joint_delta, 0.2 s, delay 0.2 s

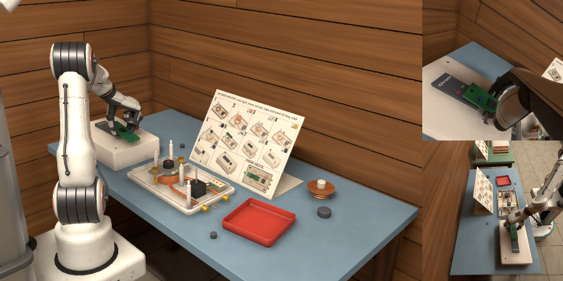R joints -54 14 102 -52 50 68, 497 461 110, -1 11 -99, 100 -2 -1, 45, tips 22 33 177, 34 99 178, 9 99 178, -14 61 79, -31 59 72. Torso joints 441. Base. Camera -384 -929 787, 64 65 -41, 72 -70 2

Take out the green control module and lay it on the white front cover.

R498498507488499517485t500512498i499494499m500494498r500500500l501500500
